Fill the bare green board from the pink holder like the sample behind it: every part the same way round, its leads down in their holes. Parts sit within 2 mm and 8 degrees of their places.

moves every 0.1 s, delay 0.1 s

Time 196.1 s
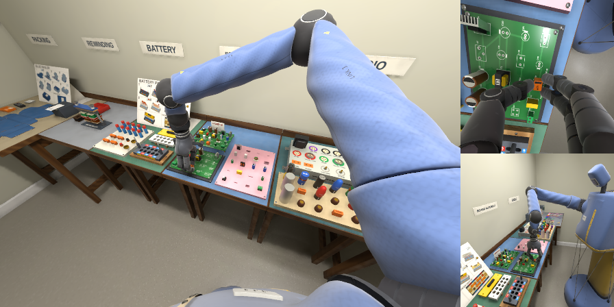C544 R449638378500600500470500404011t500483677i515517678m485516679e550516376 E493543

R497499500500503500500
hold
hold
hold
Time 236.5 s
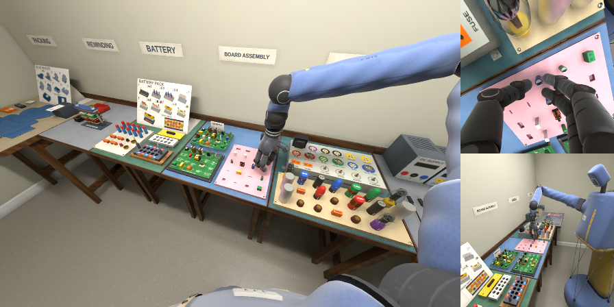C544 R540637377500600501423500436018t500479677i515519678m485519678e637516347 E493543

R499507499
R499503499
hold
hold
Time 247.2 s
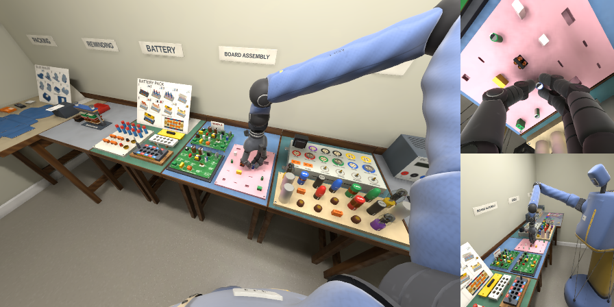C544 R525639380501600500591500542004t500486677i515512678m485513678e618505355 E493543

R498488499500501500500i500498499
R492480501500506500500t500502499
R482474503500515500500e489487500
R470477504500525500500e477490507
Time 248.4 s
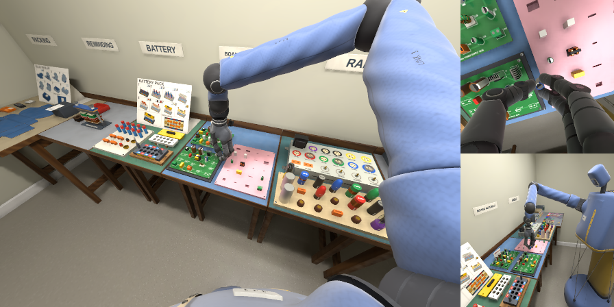C544 R483630388500600499562499422004t500486677i515512678m485512678e582506370 E493543

R475510504501522500500e480516510
R485510501500514501500e488512506
R492507499500507501500e496510504
R498504499
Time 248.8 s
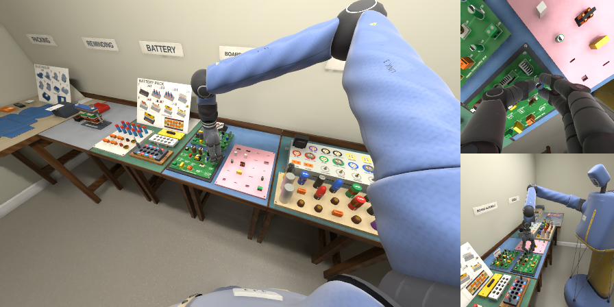C544 R476635389500600499542499409004t500486677i515512678m485512678e576511372 E493543

R499502499
hold
hold
hold
hold
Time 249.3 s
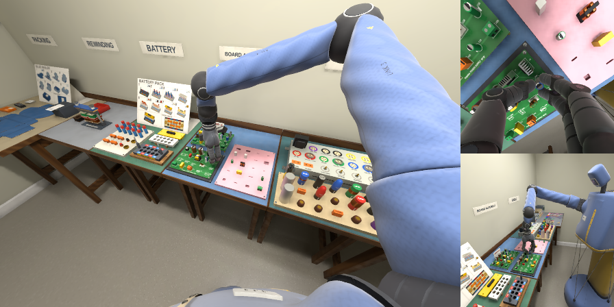C544 R476636389500600499542499409004t500486677i515512678m485512678e576512373 E493543

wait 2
R499500499
R499502499
R500504499
R500505499
R499504499
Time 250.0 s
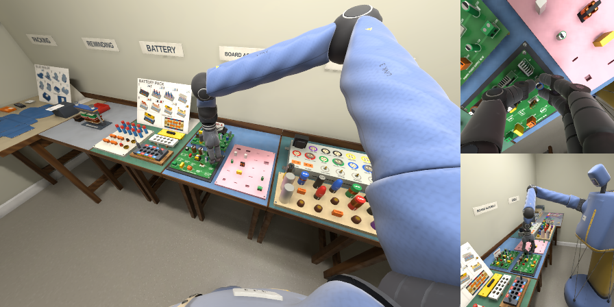C544 R476637390500600499542499409004t500486677i515512678m485512678e576514373 E493543

R499503499
hold
hold
hold
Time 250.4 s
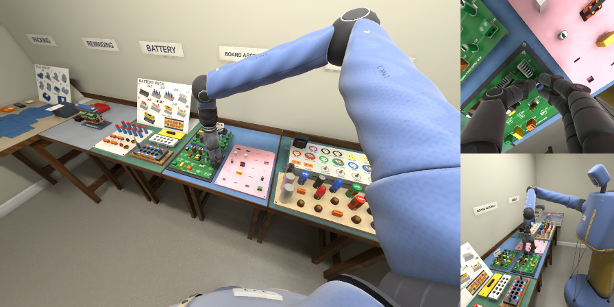C544 R476639390500600499542499409004t500486677i515512678m485512678e575514373 E493543

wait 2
Rt500501500i500499500m500499500
Rt500501500i500500501m500499500
Rt500498500i500502500m500502500
Rt500497500i500503500m500503500
Rt500496500i500504500m500505500
Rt500496500i500504500
Ri500503500m500503500
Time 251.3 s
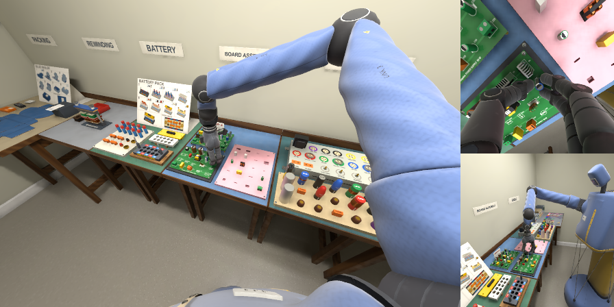C544 R476639390500600499542499409013t500481677i515516678m485517678e575514373 E493543

Ri500502500
hold
Ri500501500
R500493499
R500482499
R508474500
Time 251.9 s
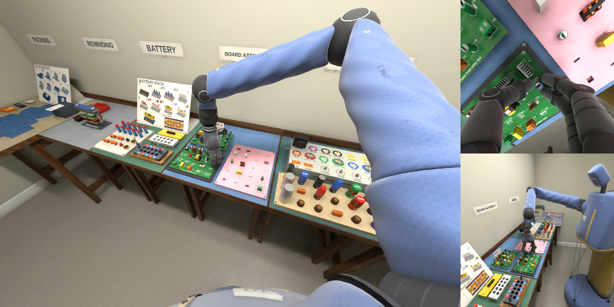C544 R476637389500600499542499409015t500480677i515518678m485518678e576512373 E493543

R523471501
R536479502e534487488
R543491503e537493488
R539503503500500499500
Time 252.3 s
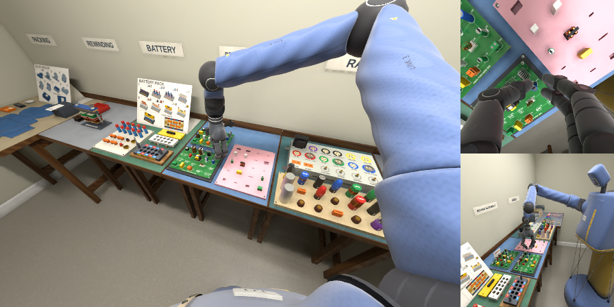C544 R488627391499600500542500409015t500480677i515518678m485518678e590507368 E493543

R530509503
R519513501
R508513499
R502509499
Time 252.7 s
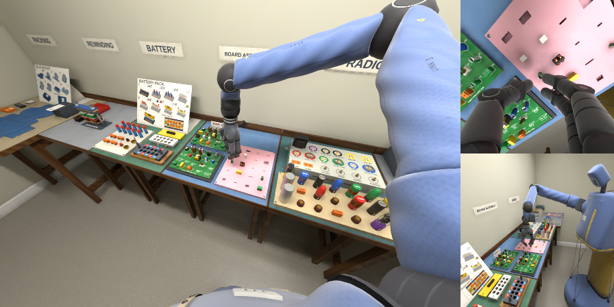C544 R499632392500600499542500409015t500480677i515518678m485518678e597510366 E493543

R500505499
R499502499
hold
hold
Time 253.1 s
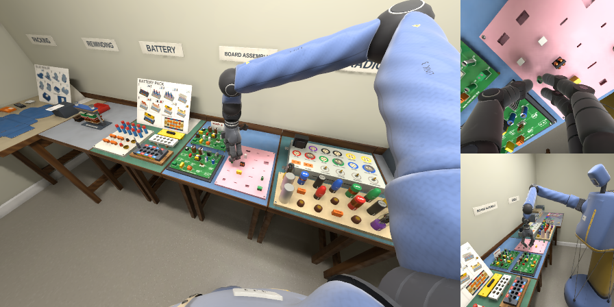C544 R499634392500600500542500409015t500480677i515518678m485518678e597511367 E493543

hold
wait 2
R500503498
R500508498
R499511499
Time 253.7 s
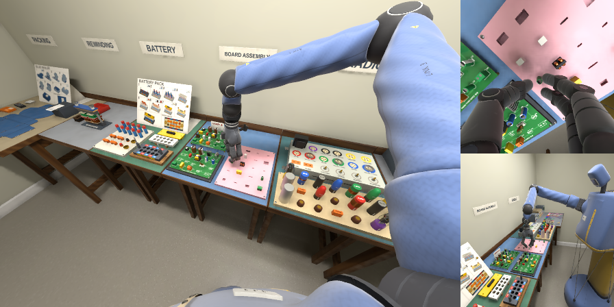C544 R500636392500600499542499409015t500480677i515518678m485518678e597512367 E493543

R499511500
R499508499
R500504498
hold
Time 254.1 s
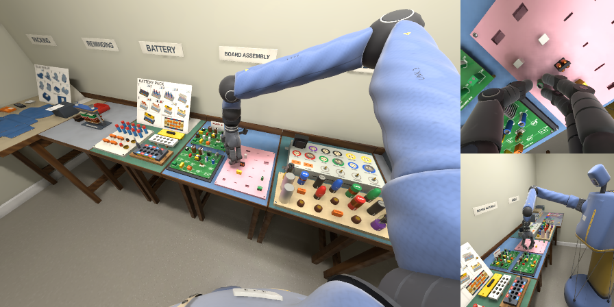C544 R500640392500600499542499409015t500480677i515518678m485518678e597515368 E493543

R499499499
hold
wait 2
Rt500505500i500495500m500494500
hold
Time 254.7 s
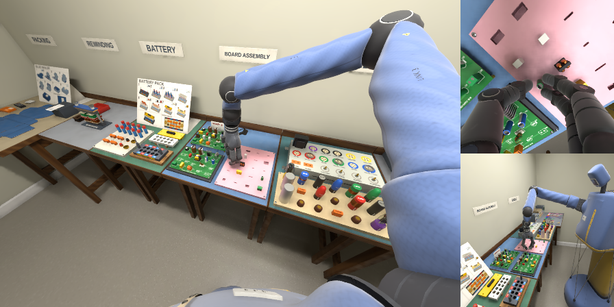C544 R500641392500600500542500409015t500480677i515518678m485518678e597515368 E493543

Rt500505500i500494500m500494500
Rt500505500i500494500m500494500
Rt500505500i500494500m500494500
Rt500505500i500495500
